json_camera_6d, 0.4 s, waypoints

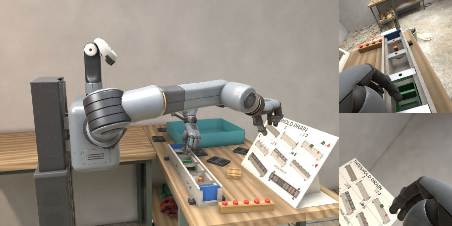R 319 43 909, 37 78 50, 67 -60 44, 31, tips 17 23 124, 26 71 124, 6 70 124, -13 40 66. L 84 182 1375, -24 96 13, -44 -23 87, 18, tips 16 -22 124, 26 -70 125, 6 -44 74, -13 -40 66. Base. Camera 565, 0 -98 -21
{"right": {"position": [0.319, 0.043, 0.909], "rotation": [-0.644, -0.171, 0.746, 0.667, -0.602, 0.439], "gripper": 0.031, "thumb": [0.017, 0.023, 0.124], "index": [0.026, 0.071, 0.124], "middle": [0.006, 0.070, 0.124], "ring": [-0.013, 0.040, 0.066]}, "left": {"position": [0.084, 0.182, 1.375], "rotation": [-0.865, -0.155, -0.477, -0.437, -0.232, 0.869], "gripper": 0.018, "thumb": [0.016, -0.022, 0.124], "index": [0.026, -0.070, 0.125], "middle": [0.006, -0.044, 0.074], "ring": [-0.013, -0.040, 0.066]}, "base": [0.000, 0.000, 0.000]}

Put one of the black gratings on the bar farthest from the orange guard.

{"right": {"position": [0.319, 0.043, 0.909], "rotation": [-0.644, -0.170, 0.746, 0.667, -0.602, 0.439], "gripper": 0.031, "thumb": [0.017, 0.023, 0.124], "index": [0.025, 0.070, 0.124], "middle": [0.006, 0.071, 0.124], "ring": [-0.013, 0.040, 0.066]}, "left": {"position": [0.084, 0.163, 1.371], "rotation": [-0.865, -0.157, -0.477, -0.437, -0.232, 0.869], "gripper": 0.017, "thumb": [0.016, -0.023, 0.124], "index": [0.025, -0.069, 0.125], "middle": [0.006, -0.044, 0.074], "ring": [-0.013, -0.040, 0.066]}, "base": [0.000, 0.000, 0.000]}
